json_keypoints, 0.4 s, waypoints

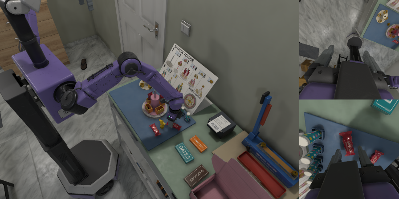R 496 -473 54, 0 0 -100, -95 -31 0, 53. L 443 226 543, 0 0 -100, 0 -100 0, 94. Base. Camera -56 -882 1056, 43 48 -76, 74 -67 0
{"right": {"points": [496.2, -472.5, 173.8, 530.8, -461.1, 53.7, 461.0, -484.0, 53.9]}, "left": {"points": [442.8, 226.4, 662.9, 443.0, 169.4, 542.9, 442.9, 283.4, 542.9]}, "base": [0.0, 0.0, 0.000]}

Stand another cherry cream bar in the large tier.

{"right": {"points": [496.0, -472.1, 146.7, 530.6, -460.7, 26.6, 460.8, -483.5, 26.8]}, "left": {"points": [442.8, 226.5, 662.8, 443.0, 169.5, 542.8, 443.0, 283.5, 542.8]}}
